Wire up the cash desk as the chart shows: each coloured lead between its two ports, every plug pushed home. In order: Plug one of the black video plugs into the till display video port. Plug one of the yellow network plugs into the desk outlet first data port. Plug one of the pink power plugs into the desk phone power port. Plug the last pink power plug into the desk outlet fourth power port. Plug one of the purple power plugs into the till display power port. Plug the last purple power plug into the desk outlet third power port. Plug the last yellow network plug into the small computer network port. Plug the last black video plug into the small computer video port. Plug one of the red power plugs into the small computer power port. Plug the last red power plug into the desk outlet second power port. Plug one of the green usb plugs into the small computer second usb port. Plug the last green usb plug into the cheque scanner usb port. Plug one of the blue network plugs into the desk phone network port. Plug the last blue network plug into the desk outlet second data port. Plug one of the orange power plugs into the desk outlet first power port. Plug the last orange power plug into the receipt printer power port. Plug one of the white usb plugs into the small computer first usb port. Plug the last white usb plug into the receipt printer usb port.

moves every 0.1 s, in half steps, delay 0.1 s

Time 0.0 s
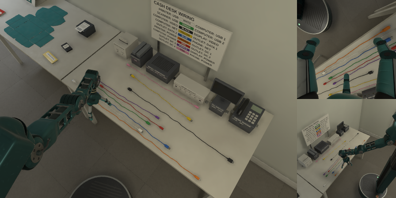C557 R414784415500600500528500596148t500416653i573542653m427542653e410702371

hold
R503504510506504501500t500506500i495497500m505497500
R509510525516512504500t500512500i490494500m510494500
R512512536521518507500t500511500i490494500m510494500
R513512538523518507500t500509500i491495500m509495500
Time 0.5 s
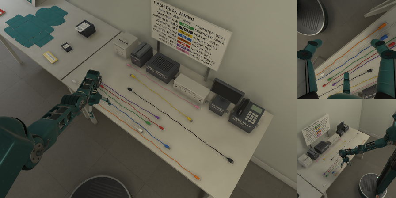C557 R415786419498600507533494594133t500425653i565537653m435537653e411702371

R513510540526518505500t500506500i491495500m509495500
R515508540526520505500t500505500i491495500m509495500
R517504540526520505500t500505500i491495500m509495500
R519502539524520505500t500507500i491495500m509495500
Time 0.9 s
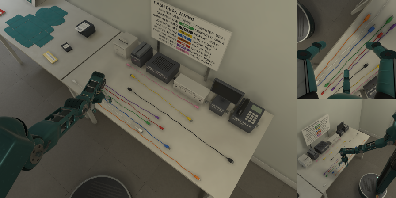C557 R418787428496597525547480586111t500433653i554531653m446531653e414705368

R519500537524522505500t500508500i490494500m510494500
R521496539523522507500t500508500i490494500m510494500
R524494535523522507500t500508500i490494500m510494500
R526492536524522505500t500508500i490494500m510494500
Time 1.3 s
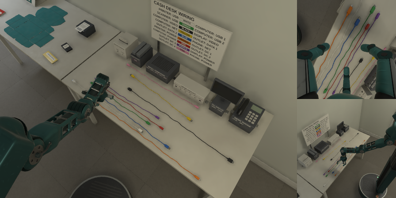C557 R422787436497591541560469573087t500443653i543525653m457525653e417708365

R528490534524522505500t500508500i489494500m511494500
R530488534524522505500t500510500i489494500m511494500
R532486532523522507500t500512500i489493500m511493500
R535484529523524507500t500512500i490494500m510494500
